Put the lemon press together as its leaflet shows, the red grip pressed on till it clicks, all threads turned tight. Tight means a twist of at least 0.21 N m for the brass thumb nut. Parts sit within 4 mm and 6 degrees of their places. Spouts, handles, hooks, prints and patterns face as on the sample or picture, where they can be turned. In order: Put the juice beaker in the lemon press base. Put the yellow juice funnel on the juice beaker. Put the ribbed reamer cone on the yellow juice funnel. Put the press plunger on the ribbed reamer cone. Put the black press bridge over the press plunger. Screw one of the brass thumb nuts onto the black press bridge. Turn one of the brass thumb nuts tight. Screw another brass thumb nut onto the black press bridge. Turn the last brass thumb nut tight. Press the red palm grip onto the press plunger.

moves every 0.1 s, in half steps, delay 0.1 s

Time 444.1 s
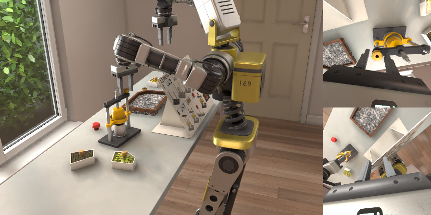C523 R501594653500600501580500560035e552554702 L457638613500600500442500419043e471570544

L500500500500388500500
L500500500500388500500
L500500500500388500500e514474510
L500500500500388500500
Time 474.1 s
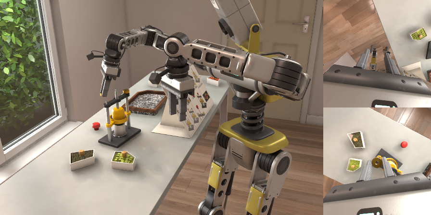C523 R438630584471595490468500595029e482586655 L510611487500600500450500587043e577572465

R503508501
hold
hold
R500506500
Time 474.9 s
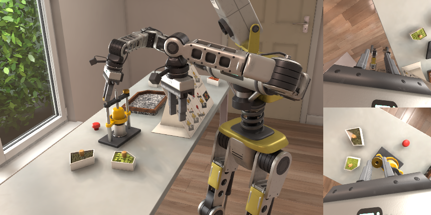C523 R439635584471595490467500594029e482587656 L510611487500600500450500587043e577572465

R499514498
R499508498
R500502500
hold
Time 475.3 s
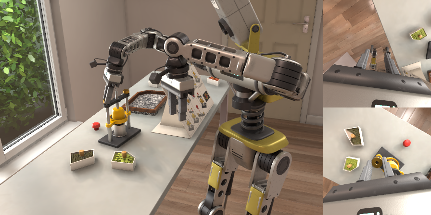C523 R439637584471595490467500594029e482588656 L510611487500600500450500587043e577572465

hold
R500502500500500500518
hold
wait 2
R500500500501494497500
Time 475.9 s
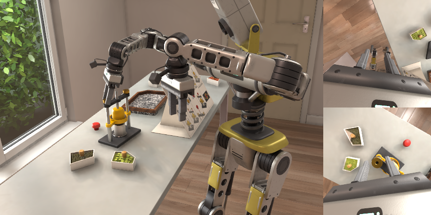C523 R439637584471595490467500594047e482588656 L510611487500600500450500587043e577572465

R502500499503486491500
R502500499506478487500
R501500497507470486500
R500502500509466485500
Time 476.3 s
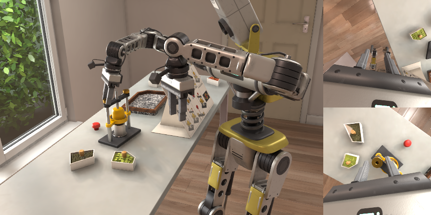C523 R439637584479597490456500590047e481587654 L510611487500600500450500587043e577572465

R501502502511466484500e490486478
R501500502511468484500
R500500500512468485500
R500502500513470487500
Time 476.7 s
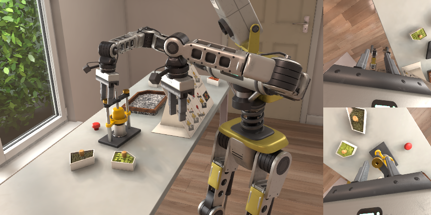C523 R439637584493600494435500576047e479585649 L510611487500600500450500587043e577572465

R501500502511476491500
R501500502506484494500
R500500500503494498500
hold
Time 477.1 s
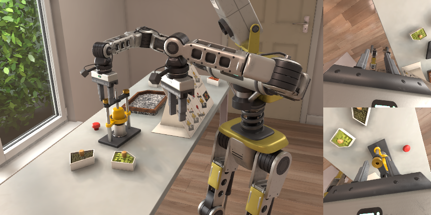C523 R439637584500600499424500565047e477584646 L510611487500600500450500587043e577572465

R500500500
hold
R498500501500500500460
R500500500500500500460
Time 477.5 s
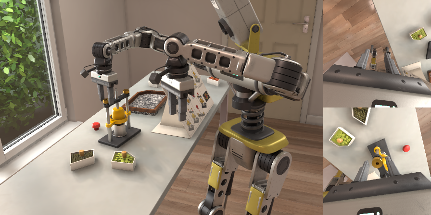C523 R439637584500600500424500565047e477584646 L510611487500600500450500587043e577572465

R500500500500500500460
R500500500500500500490
R500500500500524500490
R500500500500570500490
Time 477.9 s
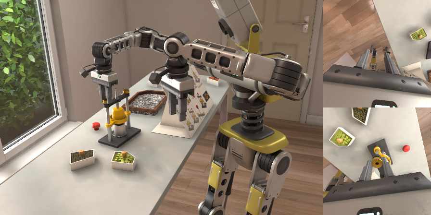C523 R439637584500600500425500566029e477584646 L510611487500600500450500587043e577572465

R500500500500602500500e503492501
R500500500500612500500
R500500500500612500500
R500500500498614501500
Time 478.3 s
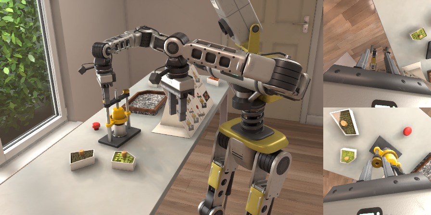C523 R439637584500600500488500599029e477583645 L510611487500600500450500587043e577572465

R500500500498614501500e503492501
R500500500500614500500
R500500500498614501500
R500500500498614501500e503490501
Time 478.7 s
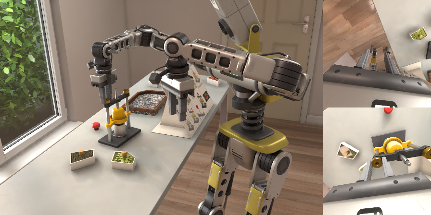C523 R439637584500600501565500576029e478582645 L510611487500600500450500587043e577572465

R500500500498614501500
R500500500498614501500
R500500500498612501500
R500500500498612501500
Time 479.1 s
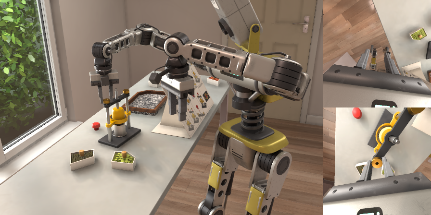C523 R439637584500600500600500503029e478580645 L510611487500600500450500587043e577572465

R500500500500614500500
R500500500500614500500
R500500500500614500500
R500500500500614500500
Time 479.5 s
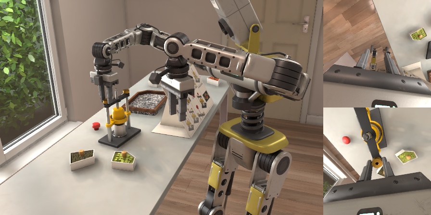C523 R439637584500600500570500428029e478580645 L510611487500600500450500587043e577572465

R500500500498614501500
R500500500498614501500
R500500500500614500500e498506501
R500500500500614500500
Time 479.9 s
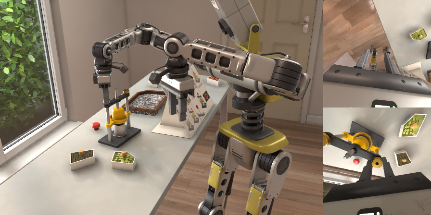C523 R439637584500600500493500400029e478580645 L510611487500600500450500587043e577572465

R500500500498614501500
R500500500500614500500
R500500500497614499500
R500500500497614499500
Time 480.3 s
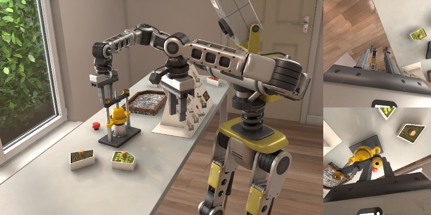C523 R439638584500600500422500438029e478580645 L510611487500600500450500587043e577572465

R500500500500614500500
R500500500500612500500
R500500500500588500500
R500500500500544500500
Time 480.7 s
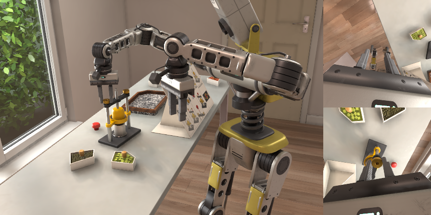C523 R439638584500600500401500514029e478580645 L510611487500600500450500587043e577572465

R500500500500512500500
hold
hold
R500500500500500500514
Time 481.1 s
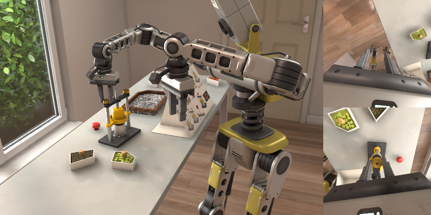C523 R439638584500600500403500525029e478580645 L510611487500600500450500587043e577572465

hold
hold
hold
R500500500500476500500
R500500500500432500500
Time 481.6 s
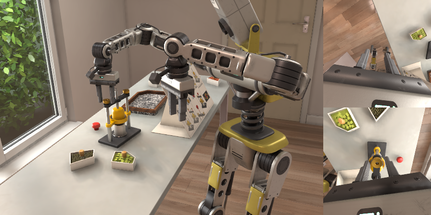C523 R439638584500600500403500524043e478580645 L510611487500600500450500587043e577572465

R500500500500400500500
R500500500500390500500
R500500500500388500500
R500500500500388500500e500502500
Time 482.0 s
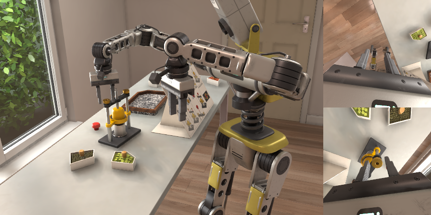C523 R439638584500600500411500454043e477582645 L510611487500600500450500587043e577572465

R500500500501388502500
R500500500501388502500
R501500502500388500500
R498500501500388500500e500500500
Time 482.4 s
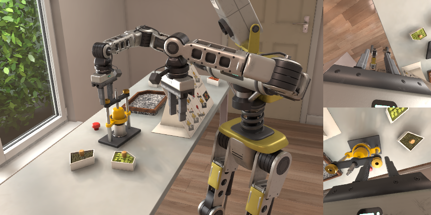C523 R440638584500600500483500401043e477583646 L510611487500600500450500587043e577572465

R498500501500388500500
R500500500500388500500
R500502500500388500500
R500500500500388500500
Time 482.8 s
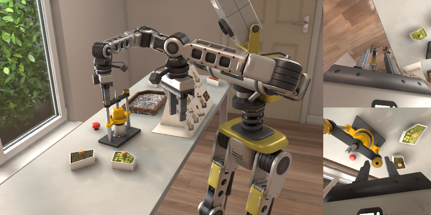C523 R439638584500600500561500421043e477584646 L510611487500600500450500587043e577572465

R500500500501388502500
R500500500501388502500e500500500
R502500499500388500500
R500498500500388500500
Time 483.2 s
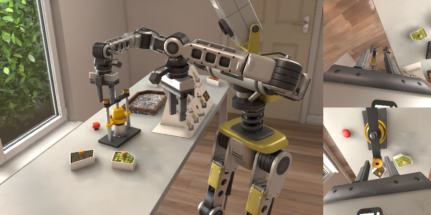C523 R439638584499600500598501480043e477585646 L510611487500600500450500587043e577572465

R500500500500388500500
R500500500500388500500e499500498
R500500500502388499500
R500500500501388502500
